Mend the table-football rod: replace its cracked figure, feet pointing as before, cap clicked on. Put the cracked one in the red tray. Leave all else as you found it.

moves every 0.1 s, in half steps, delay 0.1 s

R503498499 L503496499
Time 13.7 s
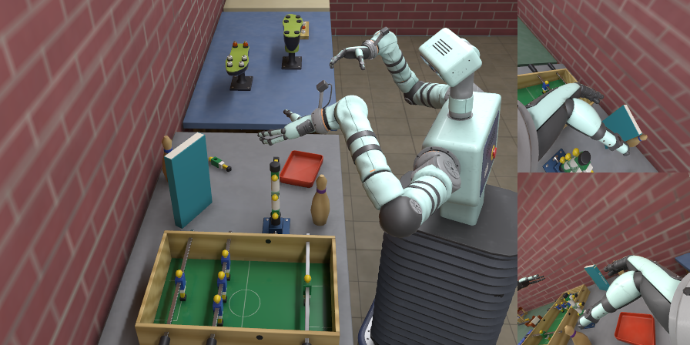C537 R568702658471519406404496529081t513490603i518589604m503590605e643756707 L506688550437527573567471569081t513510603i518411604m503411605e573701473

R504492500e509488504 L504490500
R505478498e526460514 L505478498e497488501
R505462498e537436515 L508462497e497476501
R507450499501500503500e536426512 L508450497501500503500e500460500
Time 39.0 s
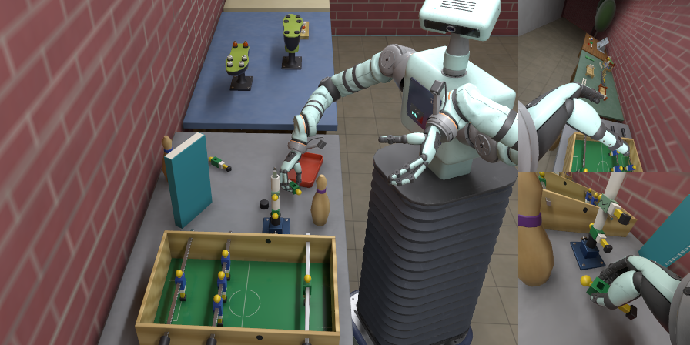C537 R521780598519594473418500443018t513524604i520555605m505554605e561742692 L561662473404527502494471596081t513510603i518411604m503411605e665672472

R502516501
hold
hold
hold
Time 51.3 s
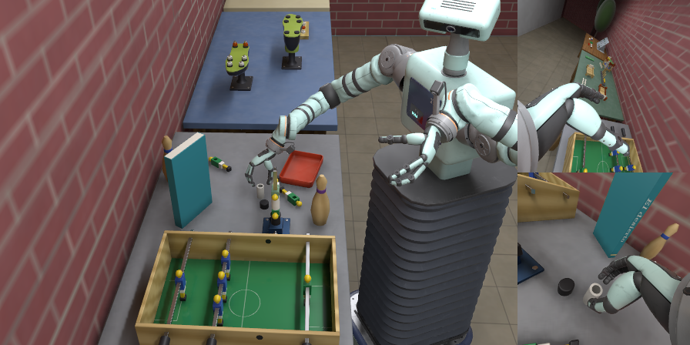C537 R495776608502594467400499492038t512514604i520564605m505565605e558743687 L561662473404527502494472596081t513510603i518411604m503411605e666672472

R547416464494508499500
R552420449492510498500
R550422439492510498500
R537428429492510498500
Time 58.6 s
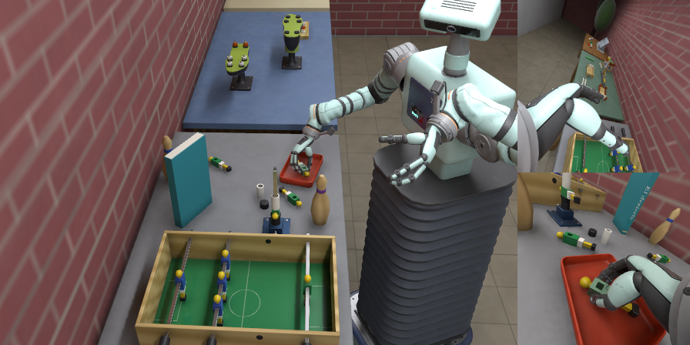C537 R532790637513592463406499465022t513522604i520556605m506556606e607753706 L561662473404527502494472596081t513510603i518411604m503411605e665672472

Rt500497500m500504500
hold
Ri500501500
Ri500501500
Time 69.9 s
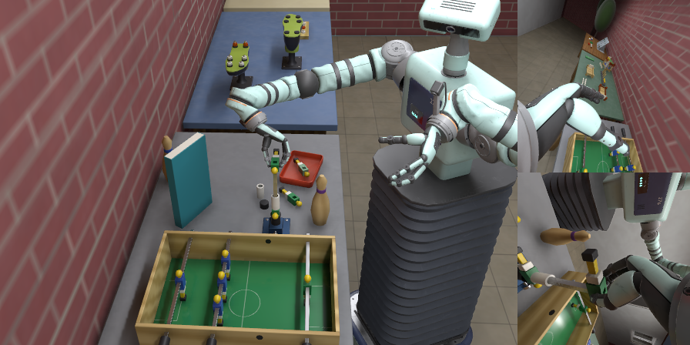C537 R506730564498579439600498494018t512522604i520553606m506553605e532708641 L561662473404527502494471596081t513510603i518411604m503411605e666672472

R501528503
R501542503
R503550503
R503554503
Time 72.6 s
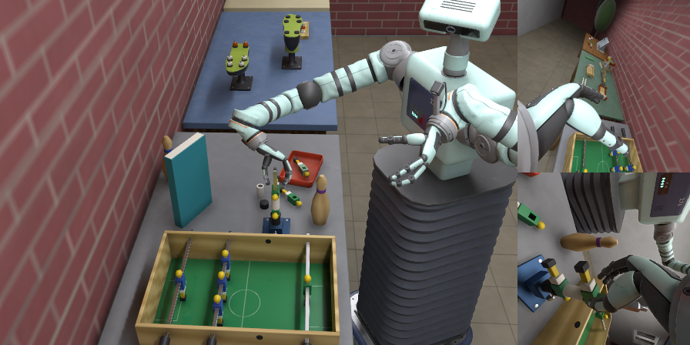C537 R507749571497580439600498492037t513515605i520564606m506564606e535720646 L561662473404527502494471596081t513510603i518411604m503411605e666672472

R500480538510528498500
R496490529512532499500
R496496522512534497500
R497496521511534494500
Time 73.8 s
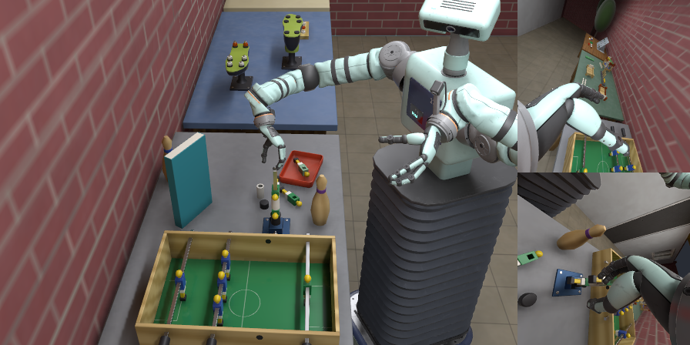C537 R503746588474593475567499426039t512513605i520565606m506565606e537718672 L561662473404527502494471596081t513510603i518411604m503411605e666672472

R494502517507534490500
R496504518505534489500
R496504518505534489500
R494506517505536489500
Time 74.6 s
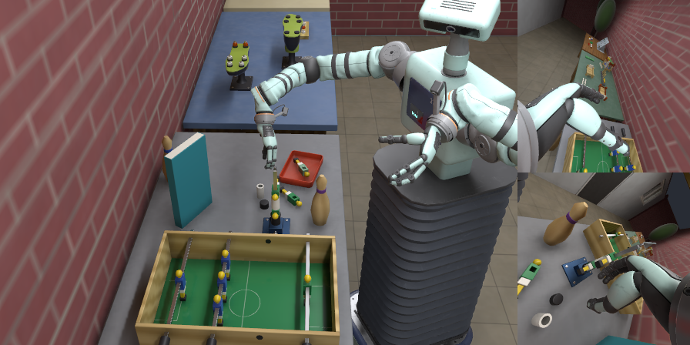C537 R500750595482598495519499402039t512513605i520565606m506565606e539715680 L561662473404527502494471596081t513510603i518411604m503411605e666672472

R495510515501534487500
R494510517500534487500
R496510518499534488500
R496512518499534488500
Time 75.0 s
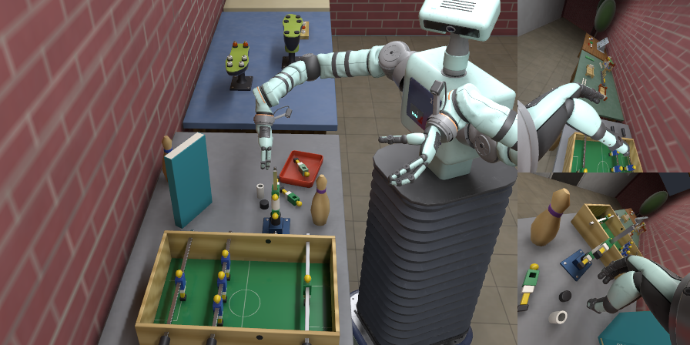C537 R499753599493600500489499401039t512513605i520565606m506565606e540714684 L561662473404527502494471596081t513510603i518411604m503411605e666672472

R495512515499534488500
R495512515497534488500
R495512515497534488500
R495514515496534489500
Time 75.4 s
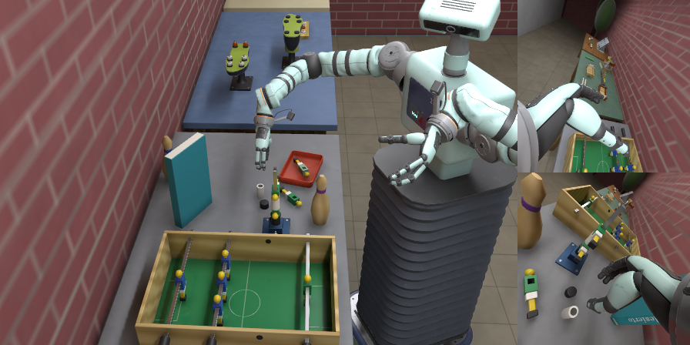C537 R498756602501600499466499406039t512513605i520565606m506565606e542714687 L561662473404527502494471596081t513510603i518411604m503411605e666672472

R497514516494534489500
R497514516494536489500
R497514516493536490500
R496514518493534492500
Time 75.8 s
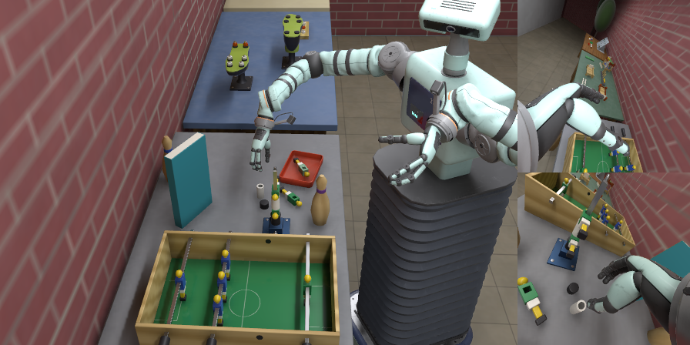C537 R497760605509599493442500418039t512513605i520565606m506565606e543715690 L561662473404527502494471596081t513510603i518411604m503411605e666672472

R495514515491534491500
R497516516491534491500
R497514516491534491500
R497514516491534491500
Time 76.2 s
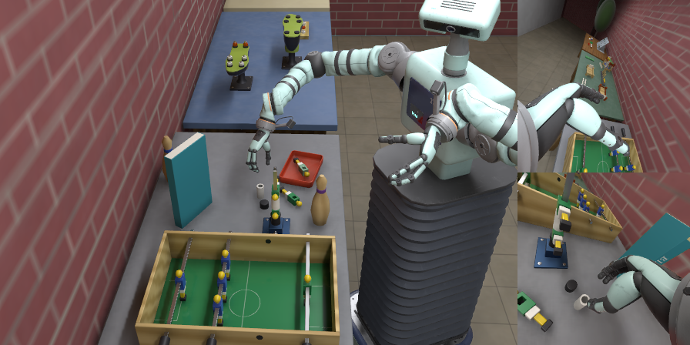C537 R496764608513598484423499437039t512513605i520565606m506565606e546717693 L561662473404527502494471596081t513510603i518411604m503411605e666672472

R497516516490534493500
R497516516489534495500
R499516517489534495500
R499514517489536495500
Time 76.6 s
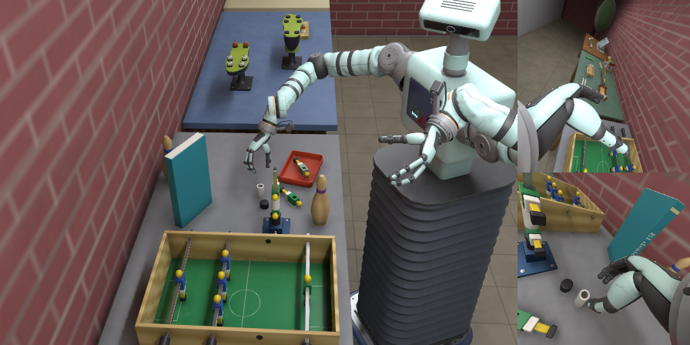C537 R494767611512595472409500459039t512513605i520565606m506565606e549719696 L561662473404527502494471596081t513510603i518411604m503411605e666672472

R500514515488536497500
R498518514488532497500
R499520513490528498500
R499524511494520499500
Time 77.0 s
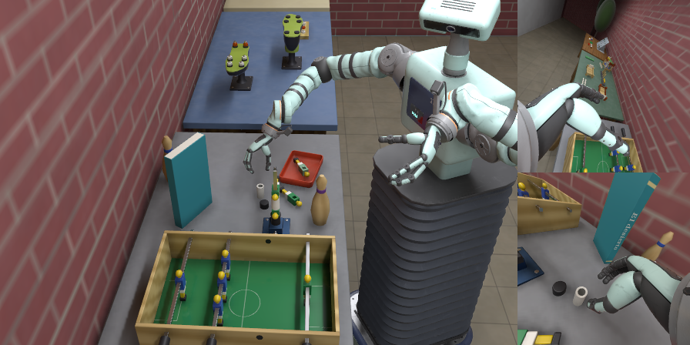C537 R494771614507592462401500484039t512513605i520565606m506565606e553724698 L561662473404527502494471596081t513510603i518411604m503411605e665672472

R502524505497510501500
R501514503
R502502501500500500500
hold
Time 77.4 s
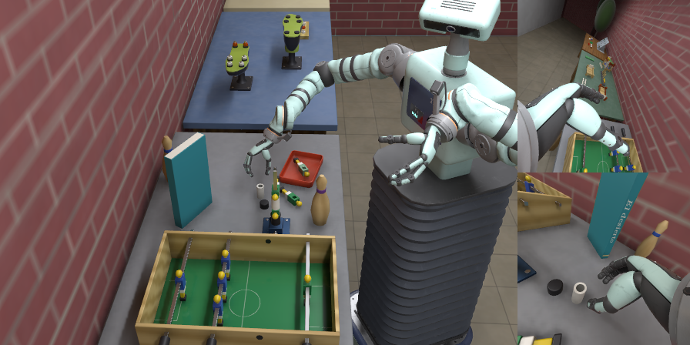C537 R493776615504591459400500491039t512513605i520565606m506565606e555729698 L561662473404527502494471596081t513510603i518411604m503411605e665672472

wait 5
R500498500
hold
hold
hold
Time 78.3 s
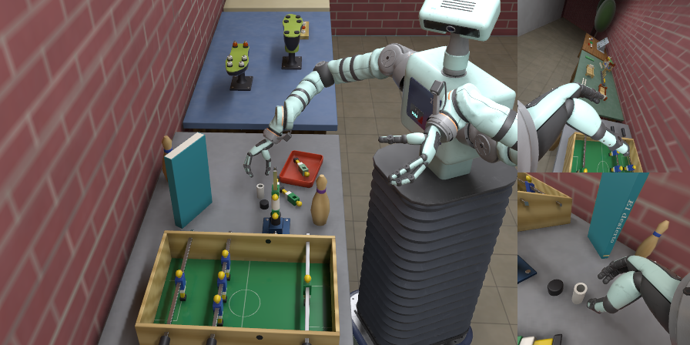C537 R493776615504591459400500490039t512513605i520565606m506565606e555729697 L561662473404527502494471596081t513510603i518411604m503411605e665672472

R504506491
R505516480
R504524478
R504528478
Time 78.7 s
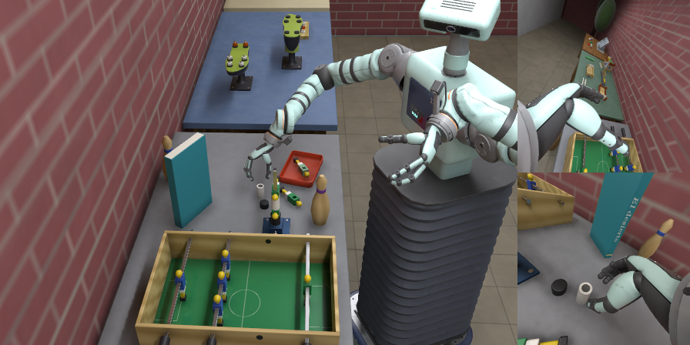C537 R494779612504591459400500490039t512513605i520565606m506565606e555731696 L561662473404527502494472596081t513510603i518411604m503411605e665672472

R504528482
R504528486t500504500i500495500m500496500
R504526491t500509500i500493500m500490500
R503520493t500512500i500493500m500489500
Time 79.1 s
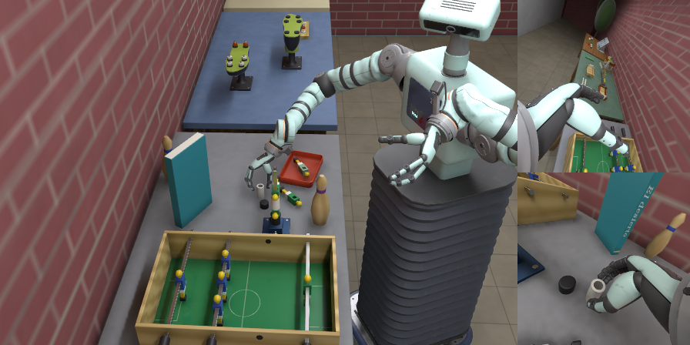C537 R494786608504591459400500490036t513515605i520563606m506563606e555736691 L561662473404527502494471596081t513510603i518411604m503411605e665672472

R502510496t500505499i500492499m500494499
Rt500505499m500496499
Rt500502499i499497499
Rt501508498i499497499m499495498
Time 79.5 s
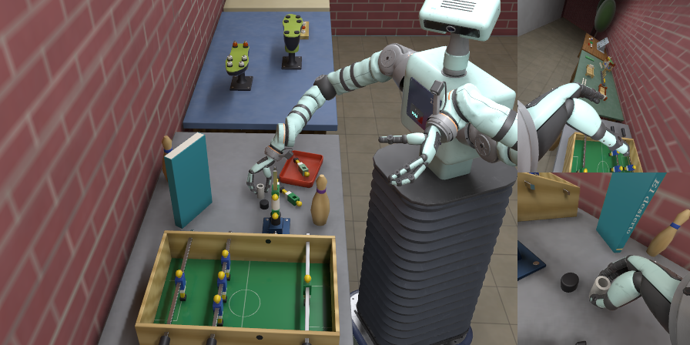C537 R494788607504591459400500490021t513522604i521555605m506556605e555738690 L561662473404527502494471596081t513510603i518411604m503411605e665672472

Rt501513497i499495499m499493498
hold
Ri499495499m500493498
Rt500508498i499497499m500494498
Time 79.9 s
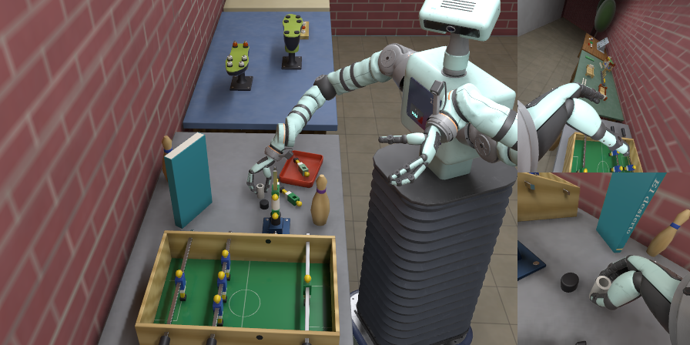C537 R494788607504591459400500490018t513524604i520554605m505555605e555738690 L561662473404527502494471596081t513510603i518411604m503411605e665672472

hold
hold
R502484501t500508498
R502468501
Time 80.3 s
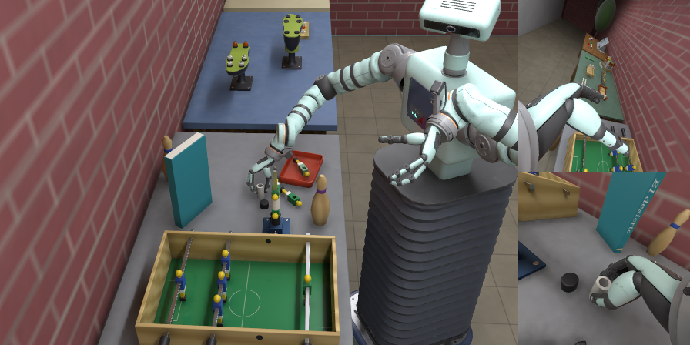C537 R494787607504591459400500490019t513523604i520554605m505555605e555737690 L561662473404527502494471596081t513510603i518411604m503411605e665672472

R502448501
R502432501500502500500
R503434497
R505440489500502500500
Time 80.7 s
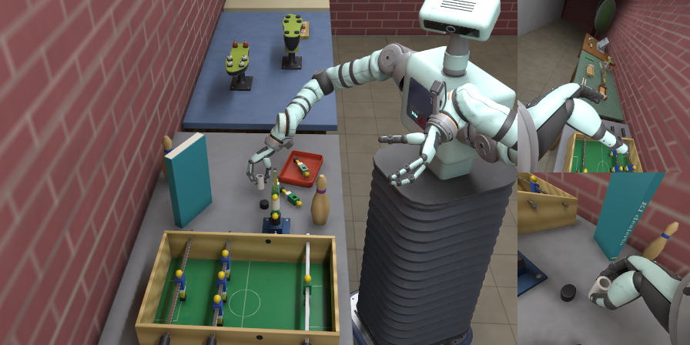C537 R494776607503591459400500491019t513523604i520554605m505555605e554734691 L561662473404527502494472596081t513510603i518411604m503411605e665672472

R509436471500504500500
R514426456500506500500
R518422447500506500500e465476462
R518420442500506500500
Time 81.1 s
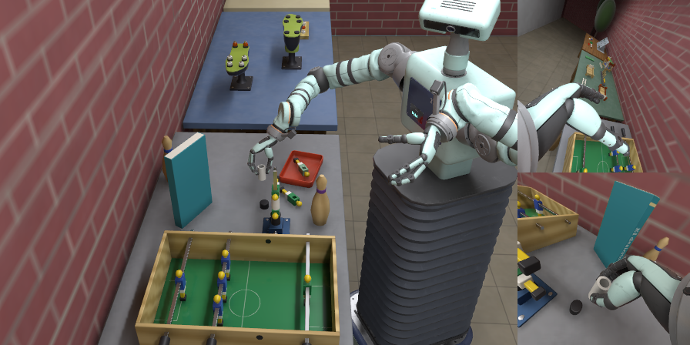C537 R496761599502591459400500495019t513523604i520554605m505555605e549729688 L561662473404527502494472596081t513510603i518411604m503411605e665672472

R519420440500506500500t499510498i500496499
R520420439500506500500t499511497i500495499m500493498
R521420441500506500500t499512496m500493497
R521420441498506499500t500513496i499494498m500491497
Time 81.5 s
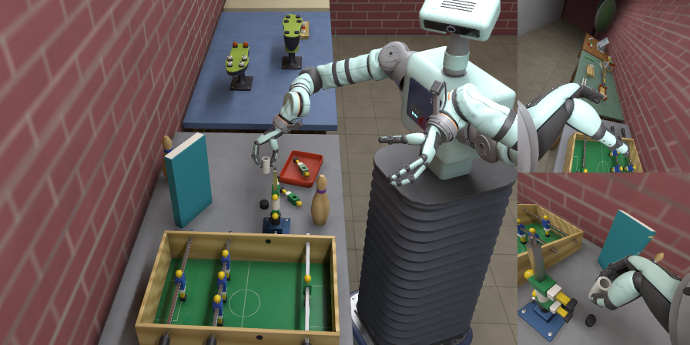C537 R500744586500591459400500500018t512523604i520553605m506555606e540723676 L561662473404527502494471596081t513510603i518411604m503411605e665672472

R519422440498506499500
R519422440500506500500m499491497
R519424445500506500500
R516432450500506500500
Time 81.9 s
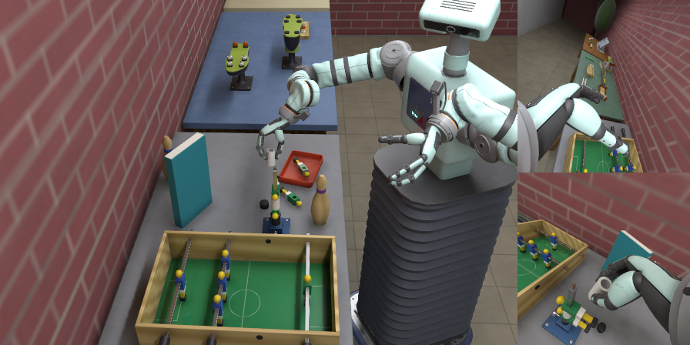C537 R504725570498591459400500505018t511524604i520553605m505555606e533711658 L561662473404527502494471596081t513510603i518411604m503411605e665672472

R514452460
R511476472499502502500
R506500487t502511497i500496499m500492497
R503516499t501509498i500497499m500493497
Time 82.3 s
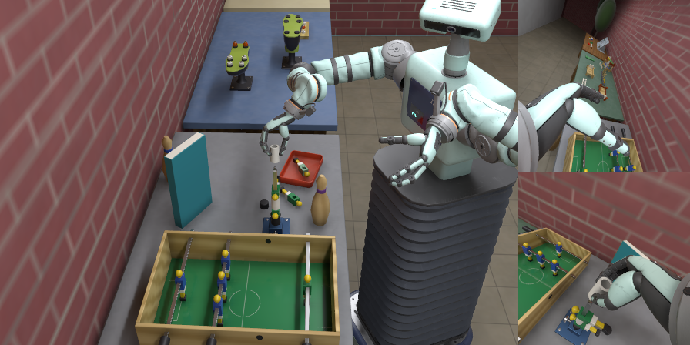C537 R506719563497591460400500508018t511524604i520553605m505555606e531706650 L561662473404527502494471596081t513510603i518411604m503411605e666672472

R503512503
hold
R501498503m500494498
hold
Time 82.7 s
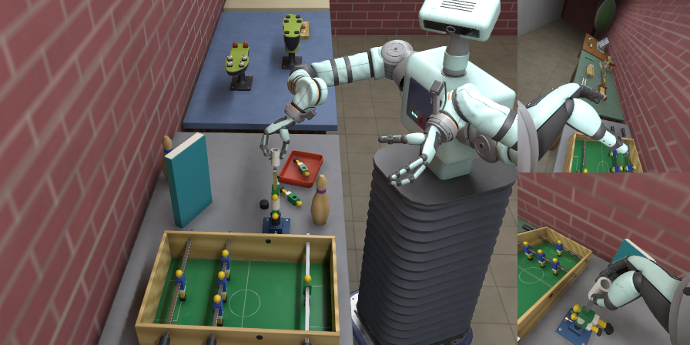C537 R506722563497591459400500508018t512523604i520553605m505554605e532708650 L561662473404527502494471596081t513510603i518411604m503411605e666672472

hold
hold
R500498504500502500500
hold
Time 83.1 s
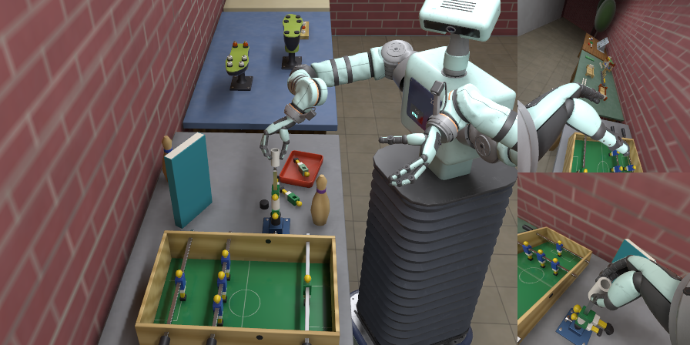C537 R506722563496591459400500508018t512523604i520553605m506555606e532708650 L561662473404527502494471596081t513510603i518411604m503411605e666672472

R503498503503500499500
R502498501507500499500
R500500500512500499500
R501502498514500498500
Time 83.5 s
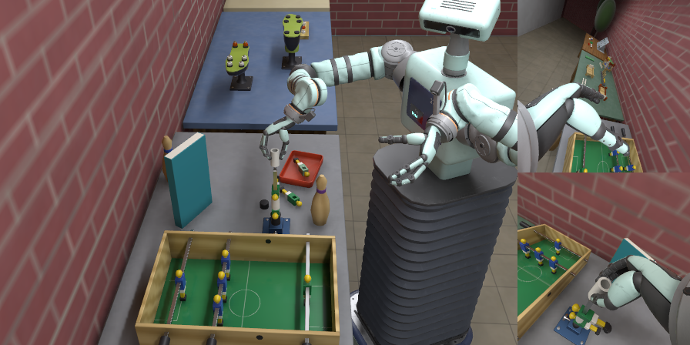C537 R506722563497593463400500508018t512523604i520553605m506555606e532707649 L561662473404527502494471596081t513510603i518411604m503411605e666672472

R502506501512500497500
R501512503507500499500
R501514503
R503516503
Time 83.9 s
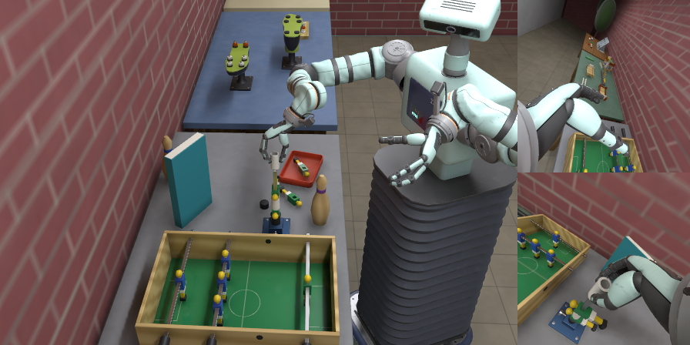C537 R506725563498595470400501508018t512523604i520553605m506555606e532705646 L561662473404527502494471596081t513510603i518411604m503411605e666672472

R503522503500500500500t502510498i499498500
R501528503
R501536503
R503548503
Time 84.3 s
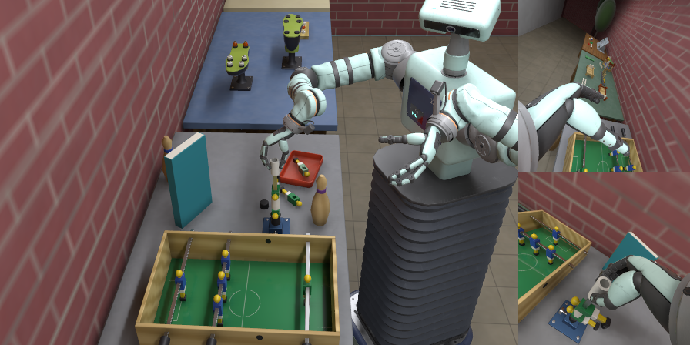C537 R506732563498596470400501508018t513523604i520554605m506555606e532710647 L561662473404527502494471596081t513510603i518411604m503411605e666672472

R503550503
R501544503
R501534503
R503524503
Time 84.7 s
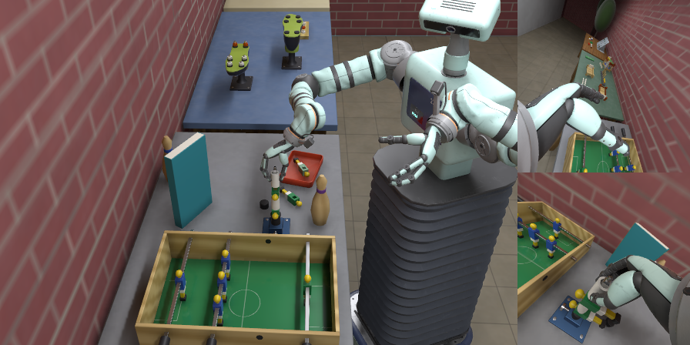C537 R506742563499595470400501508018t513523604i520554605m506555606e533715647 L561662473404527502494471596081t513510603i518411604m503411605e666672472

R501512503t500505499i500498500m500497499
R501504503t499500500i500499500m500499500
Rt500499500i500501500m500501500
Rt500498500i500502500m500502500
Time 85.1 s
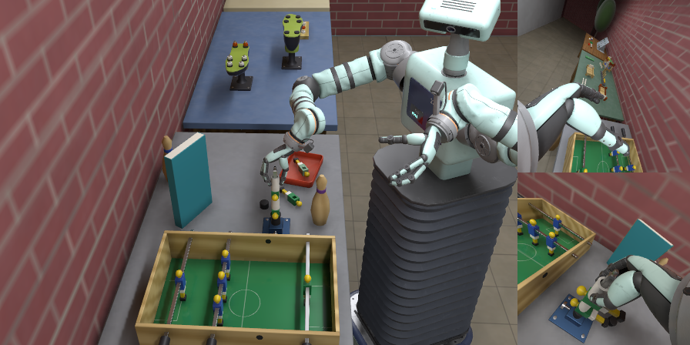C537 R506745563498595470400501508020t513522605i520554606m506555606e534717648 L561662473404527502494471596081t513510603i518411604m503411605e666672472

Rt500498500i500503500m500503500
Rt500498500i500504500m500503500
Rt500494500i500507500m500507500
Rt500495500
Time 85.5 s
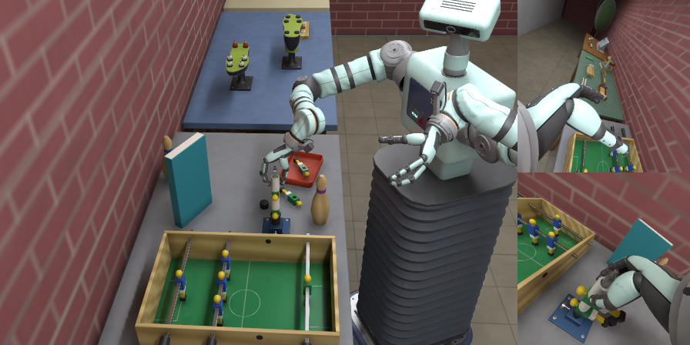C537 R506745563498595470400501508025t513520605i520557606m506558606e534717648 L561662473404527502494471596081t513510603i518411604m503411605e666672472

hold
Ri500502500
hold
hold
Rm500499499
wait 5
